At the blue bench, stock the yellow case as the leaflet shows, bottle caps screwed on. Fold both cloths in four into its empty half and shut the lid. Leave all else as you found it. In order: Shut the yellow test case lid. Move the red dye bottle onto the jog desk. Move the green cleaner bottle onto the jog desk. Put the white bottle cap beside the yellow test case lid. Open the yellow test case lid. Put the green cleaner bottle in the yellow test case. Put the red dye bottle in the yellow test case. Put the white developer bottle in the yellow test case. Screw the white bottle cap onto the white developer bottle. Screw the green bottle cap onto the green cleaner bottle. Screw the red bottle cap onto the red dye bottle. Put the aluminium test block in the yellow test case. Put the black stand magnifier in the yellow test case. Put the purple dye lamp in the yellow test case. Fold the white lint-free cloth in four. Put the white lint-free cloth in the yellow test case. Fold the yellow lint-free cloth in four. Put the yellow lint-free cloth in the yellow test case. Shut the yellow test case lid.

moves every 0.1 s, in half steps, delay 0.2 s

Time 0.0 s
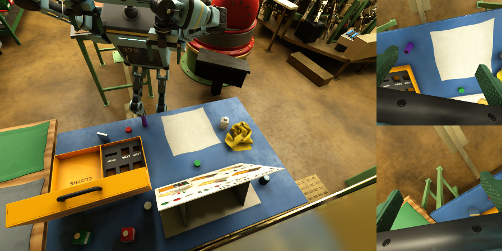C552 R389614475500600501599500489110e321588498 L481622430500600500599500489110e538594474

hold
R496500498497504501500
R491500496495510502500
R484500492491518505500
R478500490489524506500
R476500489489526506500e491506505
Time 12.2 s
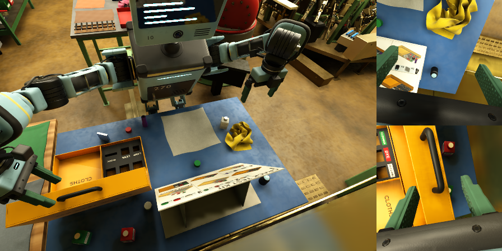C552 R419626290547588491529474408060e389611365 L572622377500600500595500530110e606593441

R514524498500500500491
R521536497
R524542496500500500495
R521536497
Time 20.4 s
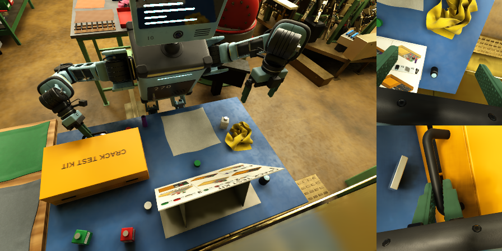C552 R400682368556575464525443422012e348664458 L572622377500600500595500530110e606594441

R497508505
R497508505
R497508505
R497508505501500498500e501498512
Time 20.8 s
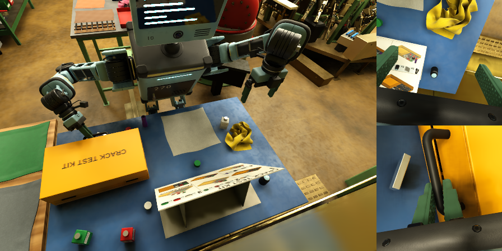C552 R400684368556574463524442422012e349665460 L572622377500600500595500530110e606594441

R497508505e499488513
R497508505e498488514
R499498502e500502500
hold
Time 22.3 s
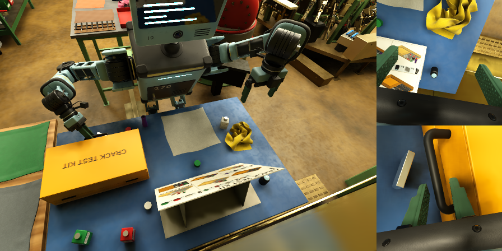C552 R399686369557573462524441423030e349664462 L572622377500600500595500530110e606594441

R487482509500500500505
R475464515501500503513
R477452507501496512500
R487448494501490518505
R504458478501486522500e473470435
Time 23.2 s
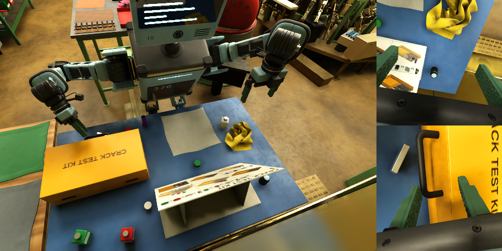C552 R398671365543585469547449428052e342654446 L572622377500600500595500530110e606594441

R520476461499482526505
R522476462499484526500
R521476464498484528504
R520474461498482528500
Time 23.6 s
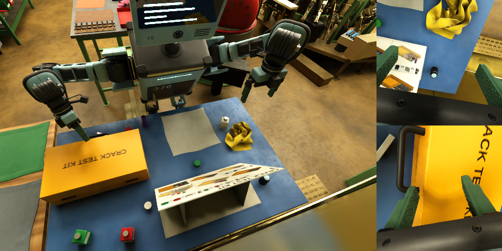C552 R402666358531591473564460434061e341644426 L572622377500600500595500530110e606594441

R521474459498482528504
R525478454499482526500
R531484448497480525500
R540494437494480522500
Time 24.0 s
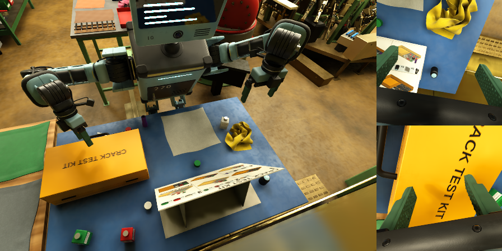C552 R407660347513596476580476446069e346636407 L572622377500600500595500530110e606594441

R548502430495480515503
R550510426495480511500e544476432
R550516426493480510500
R551516427492480507500
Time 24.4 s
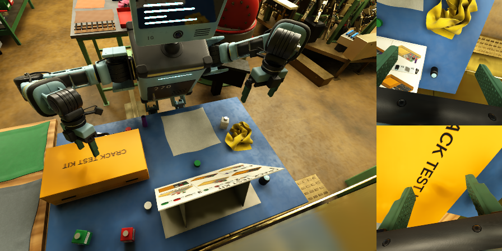C552 R416660334504597475590485458072e355631389 L572622377500600500595500530110e606594441

R551518427495480506500
R551518427495480506500
R551518427492480507503
R552516425492480507500e557488453
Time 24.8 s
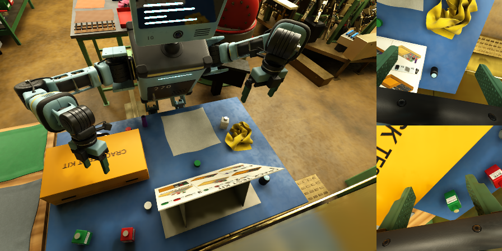C552 R427664318502596472596489473072e366628376 L572622377500600500595500530110e606594441

R552516425492480507500
R550514424492480507500
R550518426493482506500
R550518426493482506500
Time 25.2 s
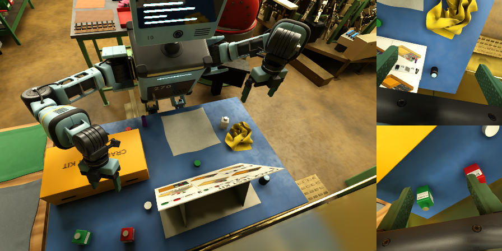C552 R439667302502595468599494488075e380627366 L572622377500600500595500530110e606593441

R550520426494480508500
R543532432495484506500
R535544439494490504500
R520548456497494501500
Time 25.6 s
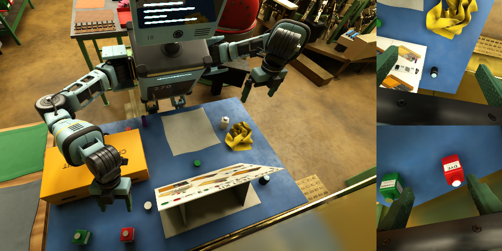C552 R451673284502593464600500504075e395629358 L572622377500600500595500530110e606593441

R508540473
R500522487498500499500
hold
R500500500
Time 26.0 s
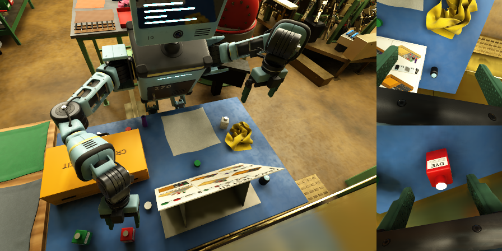C552 R454681277502593463600500506075e402633356 L572622377500600500595500530110e606593441

hold
R500502500
R499510497
R500522491500500500494
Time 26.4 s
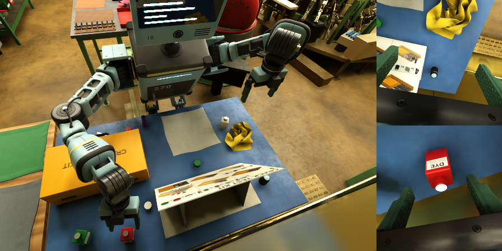C552 R454682277502593463600500506075e402633356 L572622377500600500595500530110e606593441

R501532487
R502538486498500499495
R500542485
R499540482
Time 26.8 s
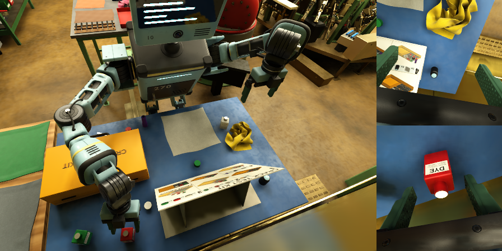C552 R454689274502593462600500506064e404636355 L572622377500600500595500530110e606593441

R500532487
R502522492
R500512496
R499504497500500500497
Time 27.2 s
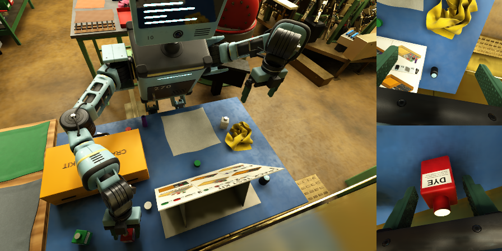C552 R454695272502593462600500506064e406640354 L572622377500600500595500530110e606593441

R500500500500500500497
hold
hold
hold
R500498500500500500494
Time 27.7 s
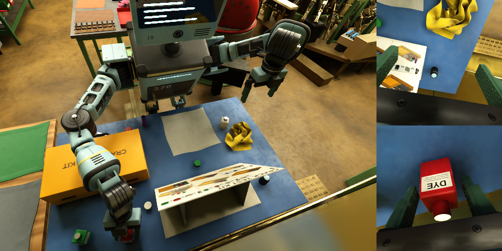C552 R454696272502593462600500506061e407640354 L572622377500600500595500530110e606593441

hold
R500500500500500500494
hold
R500500500500500500494
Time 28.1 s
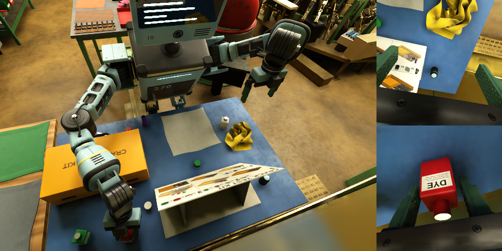C552 R454695272502593462600500506049e407640354 L572622377500600500595500530110e606593441

hold
R500500500500500500494
hold
R500500500500500500494
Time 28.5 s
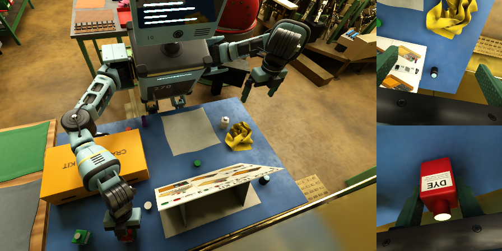C552 R454695272502593462600500506040e407640354 L572622377500600500595500530110e606593441

hold
R500500500500500500494
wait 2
R500476500
R499450502
R497426505
R498414508
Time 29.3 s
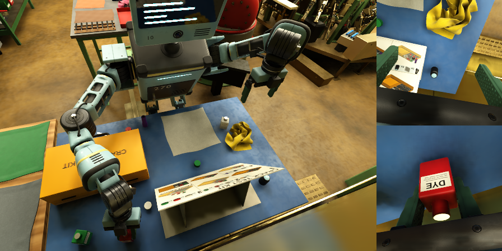C552 R454690272502593462600500506040e406638354 L572622377500600500595500530110e606593441

R498406510
R500410515
R500420533500496500500e480456510 Le500502500
R502432554500494500500
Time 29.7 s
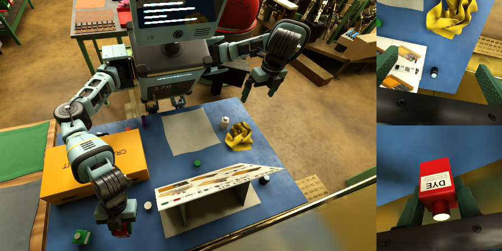C552 R453671274502593462600500506040e405629355 L572622377500600500595500530110e606593441

R501454573502494501500
R504476588503492499500
R506492593503490499500
R508498594500492500500
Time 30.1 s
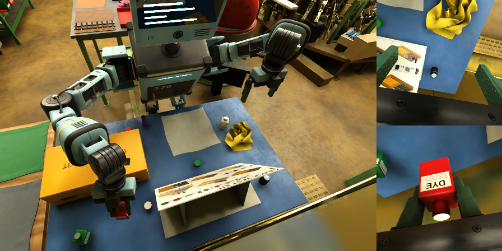C552 R454660292505593462599500513040e394623359 L572622377500600500595500530110e606594441

R512500594500492500500
R519498592503490499500
R530500589503490499500
R541502583502492501500e501486503
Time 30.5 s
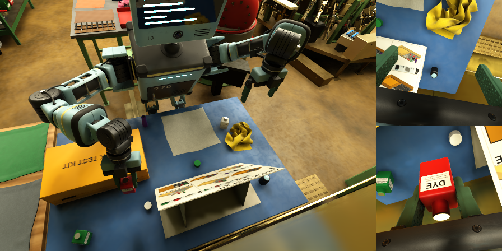C552 R457659312507593463598500519040e385623364 L572622377500600500595500530110e606594441

R554502578502492501500
R563504573503492499500
R566506568501492498500
R565514565500492500500
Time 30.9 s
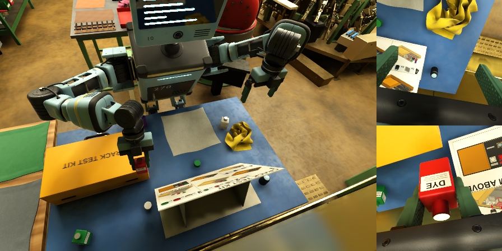C552 R469660329509593464597500525040e388621363 L572622377500600500595500530110e606594441

R559532558500492500500
R551552548501494498500
R532572530501496498500e526526486
R515586516e514534489
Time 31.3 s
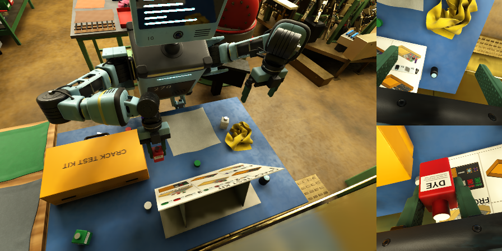C552 R480667339511593464596500529040e397622359 L572622377500600500595500530110e606594441

R504590506e503542493
R501588503e501542494
R499572502
R499550502
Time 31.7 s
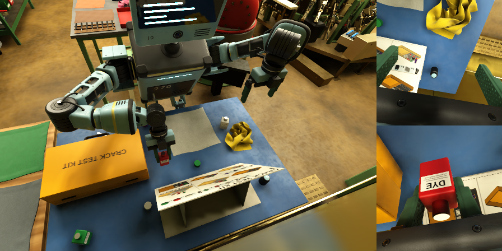C552 R482686341511593464595500530040e399630357 L572622377500600500595500530110e606594441

R500526500
R500508500
hold
hold
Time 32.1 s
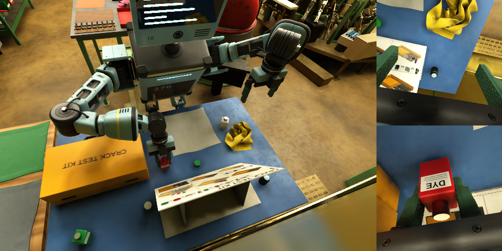C552 R482693342511593464595500530040e399634356 L572622377500600500595500530110e606594441

hold
R500504500
R500508500502498501500
R500510500
R500508500
R500508500
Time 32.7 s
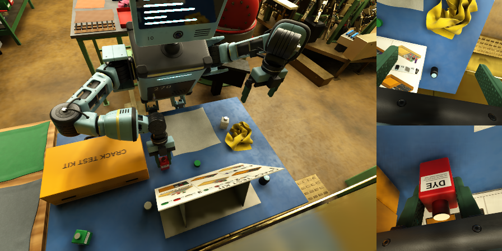C552 R482695342511593465595500531040e399635356 L572622377500600500595500530110e606594441

R500508500
R500508500
R500500500
hold
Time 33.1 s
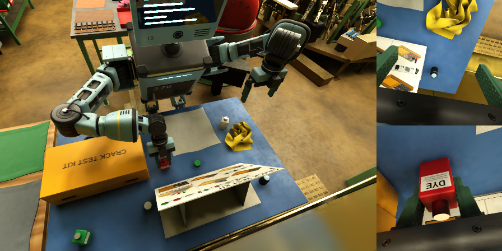C552 R482695341511593464595500531040e400635356 L572622378500600500595500530110e606594441

hold
hold
hold
hold
R500500500500500500518
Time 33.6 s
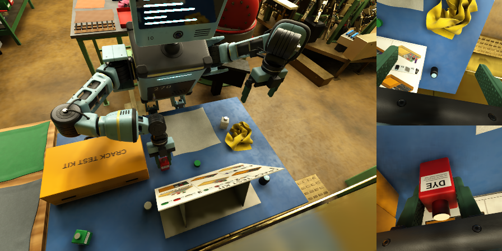C552 R482695341511593465595500531040e399635356 L572622377500600500595500530110e606594441

hold
hold
hold
hold
hold
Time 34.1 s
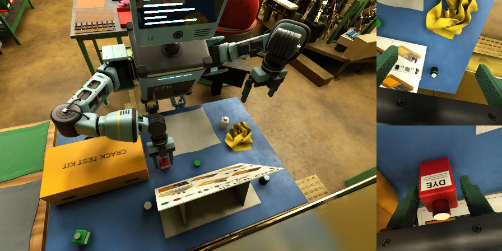C552 R482695341511593465595500531058e399635356 L572622377500600500595500530110e606594441

R498476504
R498450508
R497426512497500501503
R494414513499502502504
R489410506500502500500
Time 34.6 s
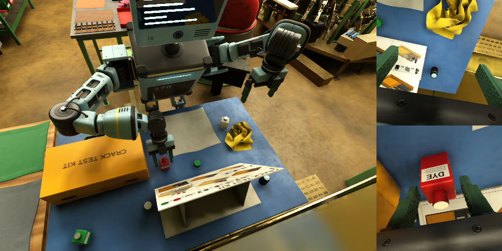C552 R482686343511593464595500531060e399630357 L572622377500600500595500530110e606594441

R479414497500504500500
R460432477500506500500e465470519
R443452456500510500505e452480524
R434476443500512500500
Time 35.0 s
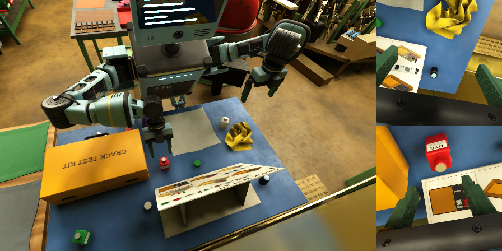C552 R478669343511592463596501529062e394622360 L572622377500600500595500530110e606594441

R430492437500512500500
R429500434500512500500
R431500435500512500504
R430500437499512502500
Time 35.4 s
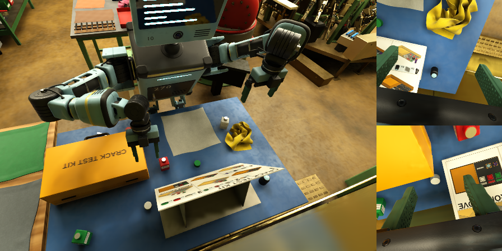C552 R464664331508593463598500521067e383624365 L572622377500600500595500530110e606594441

R428500436499512502500
R429502434499512502500e472504518
R431502435500512500504
R431500435498512499500
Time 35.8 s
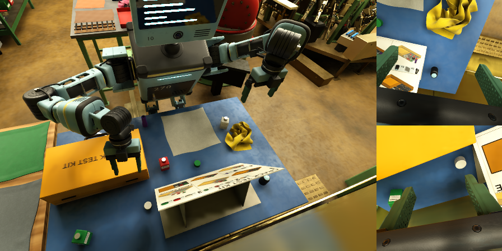C552 R446664315504593463599500511071e376626369 L572622377500600500595500530110e606594441

R431504435497512501500
R434512432499512502500
R439522432500512500500
R446532431500510500500
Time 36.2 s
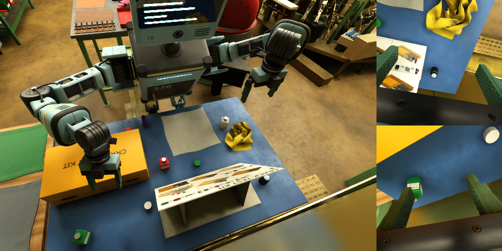C552 R433665302501593462600500503075e373628370 L572622377500600500595500530110e606594441

R452540432499510502500
R457546432497508501500
R460548433497508501500
R470540446500506500500
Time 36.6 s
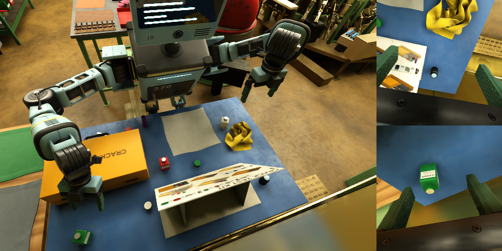C552 R421673287498593463600500495075e376631368 L572622377500600500595500530110e606594441

R480528462500504500500
R489514482
hold
R500500500
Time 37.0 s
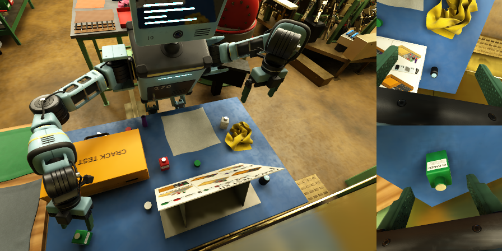C552 R415681276496593463600500491075e380634365 L572622377500600500595500530110e606594441

hold
R503502499
R502512496e503496499
R500522491500500500494
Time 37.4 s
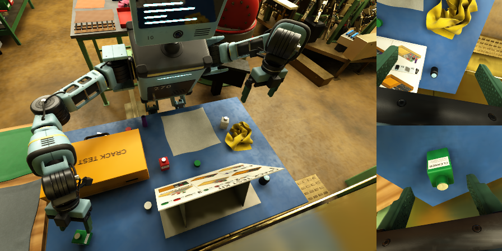C552 R415681276496593463600500491075e380634365 L572622377500600500595500530110e606594441

R500532485
R501540483500500500495
R499544482
R499540484
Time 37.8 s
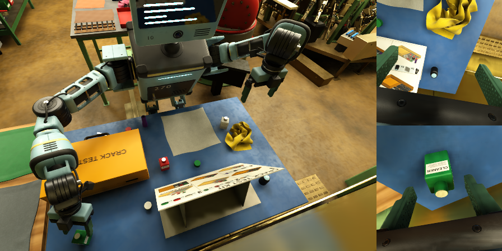C552 R415688273496593463600500491064e383636363 L572622377500600500595500530110e606594441

R500534487
R500524491
R500512496
R499502497498500499497
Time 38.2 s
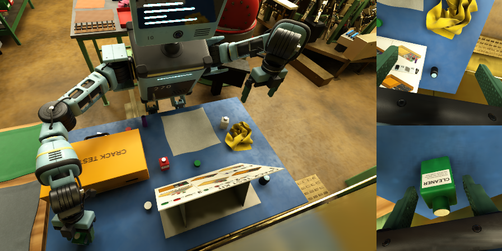C552 R415695270496593463600500491064e386639362 L572622377500600500595500530110e606594441

hold
R500500500
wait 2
R500500500500500500494
hold
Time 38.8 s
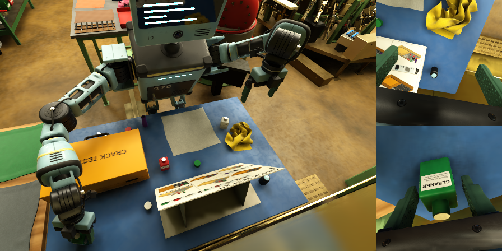C552 R415695270497592462600500491061e386639362 L572622377500600500595500530110e606594441

R500500500500500500494
hold
R500500500500500500494
hold
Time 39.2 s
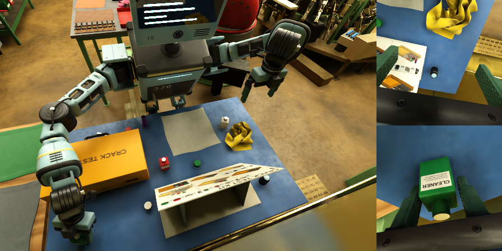C552 R415695270497592462600500491049e386639362 L572622377500600500595500530110e606594441

R500500500500500500494
hold
R500500500500500500494
hold
